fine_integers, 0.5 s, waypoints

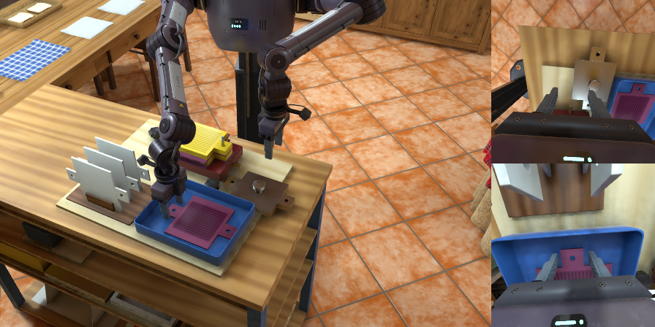R 661 -169 31, 0 -1 -100, -94 34 0, 58. L 513 111 155, 0 0 -100, 94 -35 0, 58. Base. Camera 1584 166 1052, -74 -10 -67, -11 99 -2
66104,-16913,3100,17973,-25747,83,5840,51262,11106,15496,25804,17911,-25,5822,0,0,0

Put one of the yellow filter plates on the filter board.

65109,-16996,9001,17975,-25736,75,5840,50812,9988,15602,25811,17917,-19,5822,-3,-3,-1
